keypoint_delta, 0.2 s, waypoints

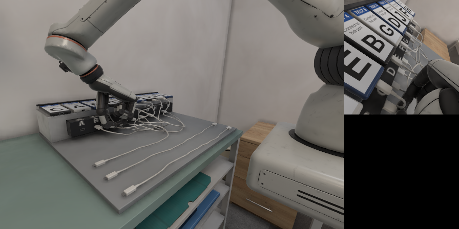R -185 214 555, 1 100 -2, 69 1 73, 0, tips 24 56 155, 27 73 157, 9 64 89, -15 61 79, -32 60 72. Base. Camera 254, 1 27 96, 100 -5 0

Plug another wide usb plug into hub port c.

R495499504500500501500500501t502511495i502488493m500500500r500500500l500500501 B500500500
